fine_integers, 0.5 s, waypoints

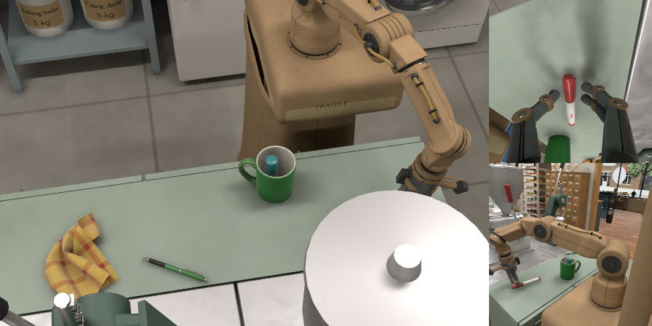R 451 97 29, -5 -20 -98, 98 -22 -1, 29, tips 0 -22 122, 10 21 123, -10 21 123. Camera 1200 -328 1295, -58 9 -81, 16 99 -1
45081,9720,2903,23494,18784,-2520,2910,0,-2230,12190,967,2125,12323,-967,2117,12289

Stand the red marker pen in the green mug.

45093,9635,1706,23502,18781,-2465,2297,0,-1856,12204,967,1740,12335,-967,1934,12273
